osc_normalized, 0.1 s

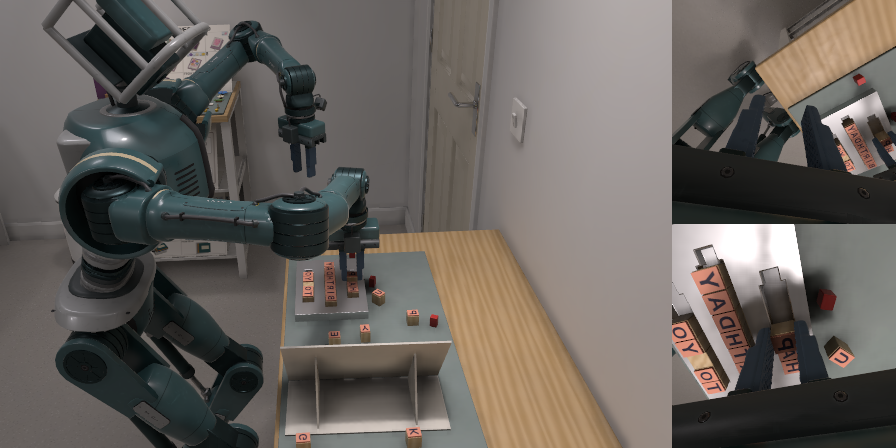R 438 -47 53, 0 0 -100, 100 -1 0, 21. L 346 190 194, 1 0 -100, 69 -73 1, 36. Base. Camera 373 -1108 751, 3 88 -48, 100 -5 -3

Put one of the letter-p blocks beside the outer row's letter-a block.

[-0.002, -0.006, -0.022, 0.000, 0.000, 0.000, 1.00, 0.000, 0.000, 0.000, 0.000, 0.000, 0.000, 0.35, 0.000, 0.000, 0.000]
